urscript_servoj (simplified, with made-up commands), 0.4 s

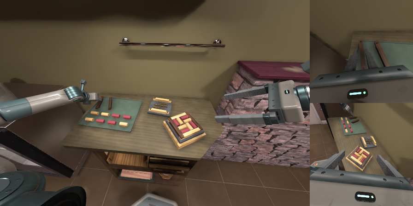R joints 57 52 -18 137 -83 86 7, 475 -167 1098, 35 68 -65, 92 -39 8, 128. L joints 52 82 -65 109 -139 53 63, 632 602 860, 67 23 -71, 33 -94 0, 31. Torso joints 633. Base. Camera 136 21 1366, 73 18 -66, 24 -97 0
right: servoj([0.9883, 0.9005, -0.3189, 2.3981, -1.4521, 1.4993, 0.1203])
right: rq_move(0)
left: servoj([0.9120, 1.4388, -1.1286, 1.9093, -2.4182, 0.9172, 1.0980])
left: rq_move(193)
set_torso([0.633])
set_base([0.000, 0.000, 0.0000])

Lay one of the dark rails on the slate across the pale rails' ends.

left: servoj([0.8720, 1.4286, -1.1447, 1.8953, -2.4665, 0.8746, 1.1315])
set_base([0.000, 0.000, -0.0003])
